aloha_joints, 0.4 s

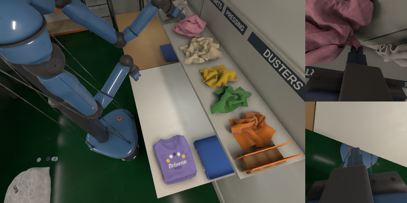R joints -43 -3 115 2 -97 13, 355 52 201, 16 20 -97, 52 -85 -9, 0. L joints 2 32 101 -9 -81 -165, 734 268 459, 78 17 -60, -28 95 -9, 4. Torso joints 831. Base. Camera 334 -628 1002, 9 50 -86, 97 -23 -3
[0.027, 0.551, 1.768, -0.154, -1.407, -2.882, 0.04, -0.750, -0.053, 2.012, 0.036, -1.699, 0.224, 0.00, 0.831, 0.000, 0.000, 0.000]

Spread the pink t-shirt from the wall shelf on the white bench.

[0.031, 0.534, 1.933, -0.098, -1.374, -2.880, 0.00, -0.750, -0.053, 2.011, 0.036, -1.698, 0.224, 0.00, 0.831, 0.000, 0.000, 0.000]
